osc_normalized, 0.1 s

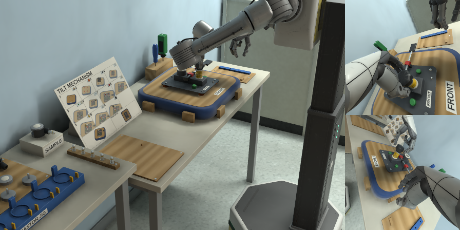R 404 -257 180, 0 1 -100, 76 65 1, 26, tips 15 29 134, 26 72 136, 7 72 135, -11 43 71. L 523 -20 188, -1 1 -100, -66 75 1, 56, tips 13 -15 134, 26 -87 136, 6 -87 135, -11 -44 71. Base. Camera -459 1999 1116, 43 -77 -48, -87 -49 0

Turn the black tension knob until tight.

[0.000, 0.000, 0.000, 0.000, 0.000, 0.000, 0.49, 0.000, 0.000, 0.000, 0.000, 0.000, 0.000, 0.000, 0.000, 0.000, 0.000, 0.000, 0.000, 0.002, -0.002, 0.001, -0.002, -0.006, 0.329, -0.09, 0.000, 0.000, 0.000, 0.000, 0.000, 0.000, 0.000, 0.000, 0.000, 0.000, 0.000, 0.000, 0.000, 0.000, 0.000]
